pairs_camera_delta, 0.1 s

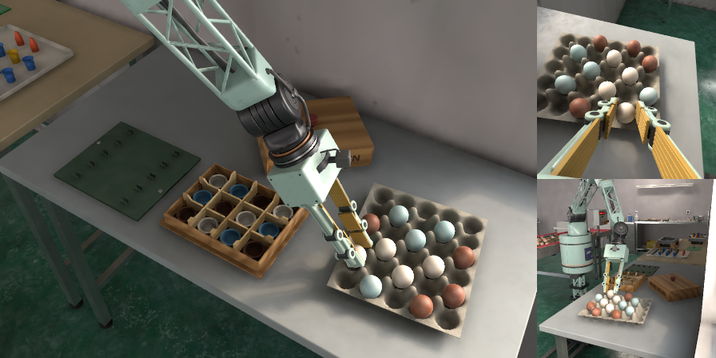R 169 131 1005, 50 75 43, -43 65 -63, 39. Base. Camera 876, 1 -69 -72

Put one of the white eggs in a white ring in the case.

position x=-10 y=-34 z=-25 rotation rx=+0.1 ry=-0.1 rz=+0.2 grip=-5 | base forward=+0 left=+0 turn_left=+0.0
